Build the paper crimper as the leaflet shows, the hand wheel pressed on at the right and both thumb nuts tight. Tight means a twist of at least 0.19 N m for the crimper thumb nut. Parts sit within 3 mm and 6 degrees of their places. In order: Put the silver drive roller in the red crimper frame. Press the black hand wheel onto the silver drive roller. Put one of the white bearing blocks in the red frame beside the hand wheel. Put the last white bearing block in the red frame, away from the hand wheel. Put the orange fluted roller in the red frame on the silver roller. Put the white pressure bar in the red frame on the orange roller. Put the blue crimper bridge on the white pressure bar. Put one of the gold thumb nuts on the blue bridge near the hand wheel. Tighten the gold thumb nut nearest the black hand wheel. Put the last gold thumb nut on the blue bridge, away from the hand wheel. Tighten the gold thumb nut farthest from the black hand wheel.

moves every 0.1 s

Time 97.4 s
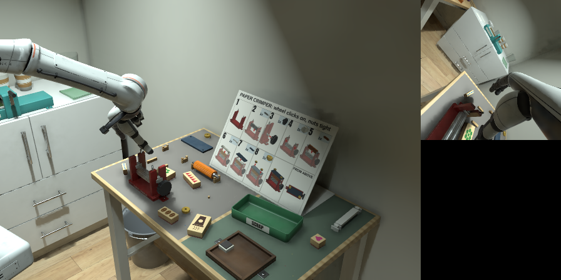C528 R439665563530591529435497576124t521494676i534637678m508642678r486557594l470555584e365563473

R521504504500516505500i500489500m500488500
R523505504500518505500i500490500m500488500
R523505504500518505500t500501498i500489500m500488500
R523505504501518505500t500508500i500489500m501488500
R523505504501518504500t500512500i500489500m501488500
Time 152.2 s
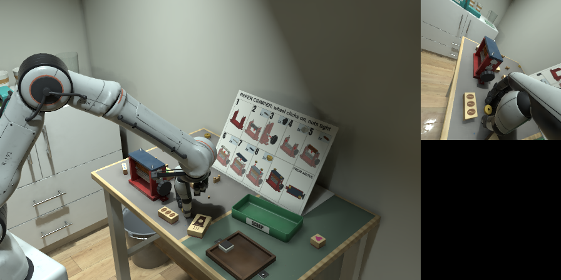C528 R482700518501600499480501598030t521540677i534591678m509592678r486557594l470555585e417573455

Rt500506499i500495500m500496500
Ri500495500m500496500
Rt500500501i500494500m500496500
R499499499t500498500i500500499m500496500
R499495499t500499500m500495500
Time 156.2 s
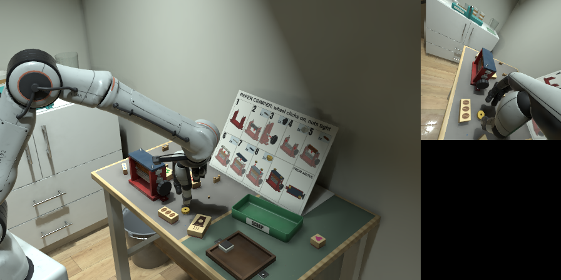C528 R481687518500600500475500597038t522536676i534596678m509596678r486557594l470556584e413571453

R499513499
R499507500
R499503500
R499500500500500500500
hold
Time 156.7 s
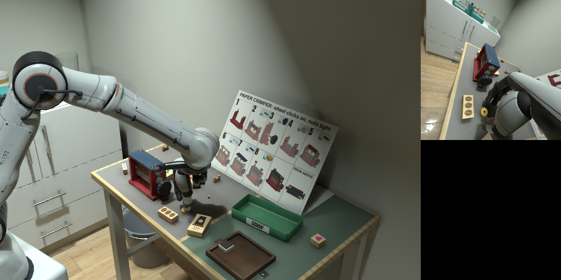C528 R481693517500600500475500597038t522536676i534596678m509596678r486557594l470556584e415572454

hold
R499507499
R499515499501500500500
R499516500
R499511500
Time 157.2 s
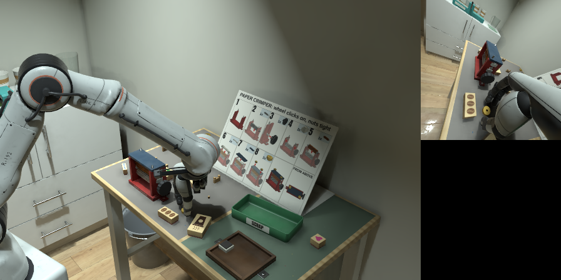C528 R481697517500600500475500597038t522536676i534596678m509596678r486557594l470556584e417573455

R499507500
R499505499
hold
hold
Rt500501501i500498500m500497500
R499500500501500500500t500503501i500496500m500495500
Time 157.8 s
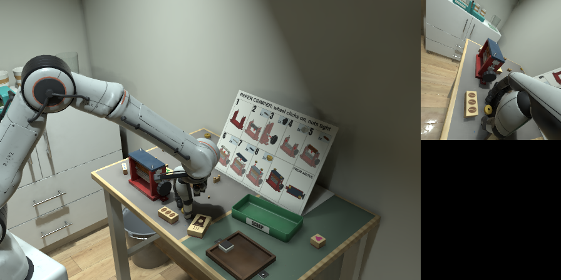C528 R481700517500600501475500597038t522537676i534596678m509596678r486557594l470556584e418574455

Rt500504500i500496500m500495500
Rt500506500i500496500m500495500
Rt500506500i500496500m500495500
Rt500506500i500496500m500495500
Rt500507499i500495500m500495500
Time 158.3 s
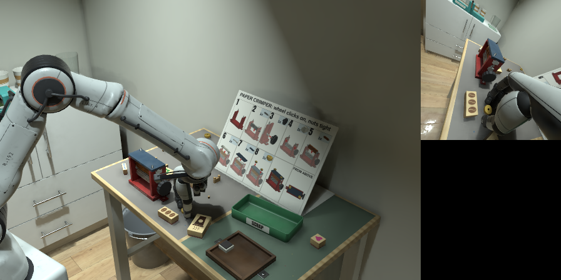C528 R481700517500600501475499597027t522540677i534589678m509588678r486557594l470556584e418574455

Rt500507499i500495500m500495500
Rt500506500i500495500m500495500
Rt500501500i500499500m500499500
Rt500506498i499499499m500498498r500500499
R499502499t500510496i499497498m500496497r500500496l501500496
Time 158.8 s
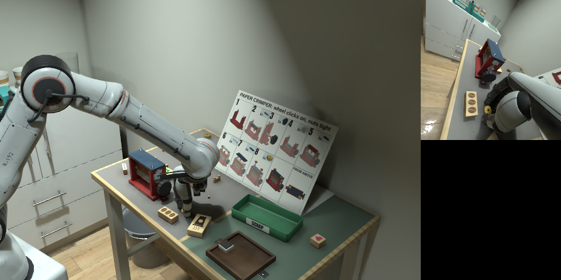C528 R481700517500600501475499597019t522544677i533585678m509584678r486557593l470556584e418574455

Rt501514496i499495498m500494497
Rr500500496l501501496
Rr500500496l501501496
Ri499495499r500500496
Rr500501496l500501497
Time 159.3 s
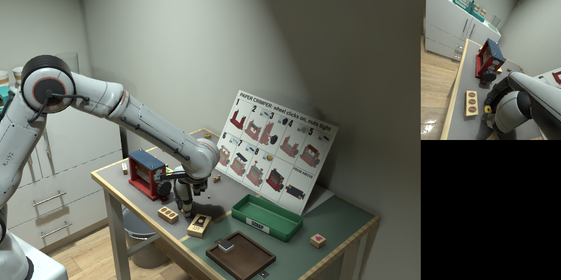C528 R482700517500600501475499597017t522546676i533585678m509584677r486557586l470557578e418574455

Rr500501496l500501497
R499499500
R499498499r499501496l500501497
R499495499
R499492499
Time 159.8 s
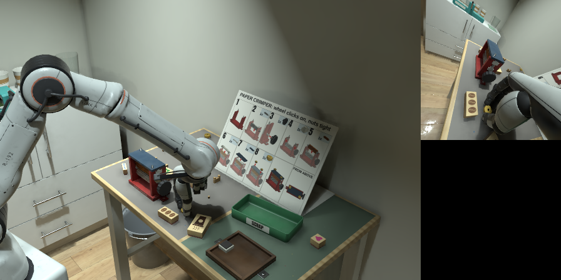C528 R481699517500600501475499597017t522546676i533585678m509584678r486558581l469559573e418574455

R500491499t500511497m499494498r500502498l500501499
R500491499
R500492500
R499494500i499494498r499502499
hold
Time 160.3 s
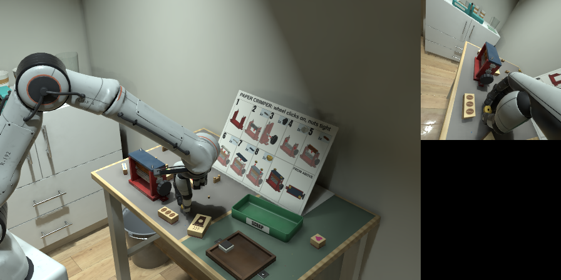C528 R482696517500600501475499597017t522546676i533585678m509584678r486560579l469559573e416573454

hold
hold
hold
R499488499
R499477500
R497471501
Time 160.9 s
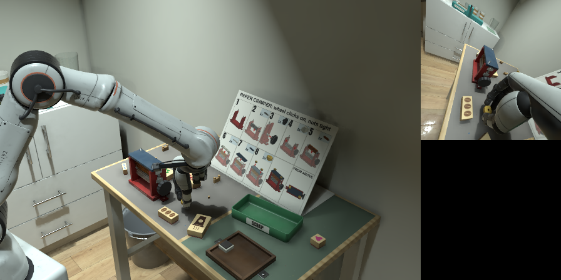C528 R481691517500600501475499597017t522546676i533585678m509584678r485561579l469560572e414571453

R493471504500498500500
R484471511500496500500
R475471518500494500500
R470471522499493500500
R469471523500493500500
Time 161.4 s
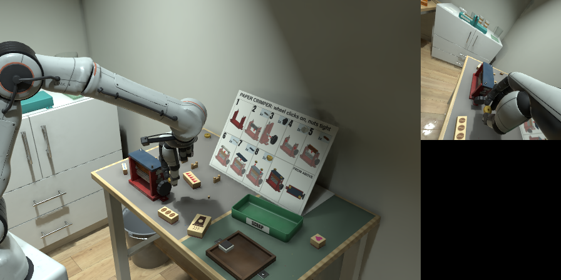C528 R470674526501600501466499594017t522546676i533585678m508584678r485561579l469560572e404566453

R468471524500492500500
R468472523500492500500
R471477521500493500500
R476484518501495500500
R486498510501497501500
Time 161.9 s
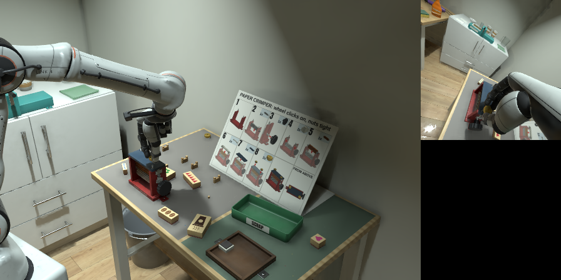C528 R456663536503600501455500589017t522546676i533585678m508584678r485561579l469560572e394563452

R494508503
R499511499
R500506499
R500502499
hold
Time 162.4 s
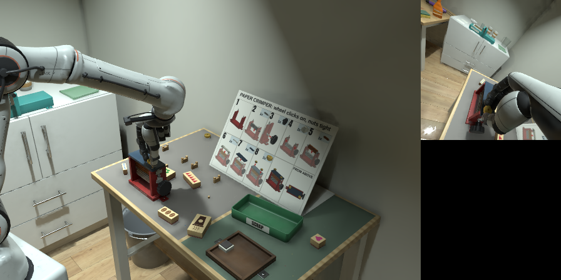C528 R455666537502600502454499589017t522546676i533585678m508584678r485561579l469560572e395564454

hold
hold
R500503499t500513496i499494498m500494497
R500507500i499493498m500493497
R500509500
R500507499
